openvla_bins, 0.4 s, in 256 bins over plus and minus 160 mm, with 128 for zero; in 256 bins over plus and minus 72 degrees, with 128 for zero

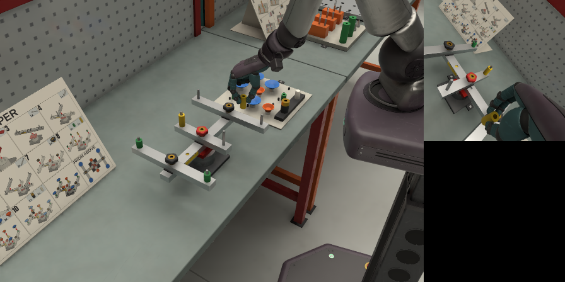R 90 -121 1240, 1 76 66, -98 -12 15, 10, tips 15 34 124, 24 59 125, 6 58 125, -10 43 56, -22 41 51. Base. Camera 909, 0 -76 -65

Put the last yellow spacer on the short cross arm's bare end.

103 150 87 127 107 110 0 128 128 128 128 128 128 128 128 128 128 128 128 128 128 128 128 128 128
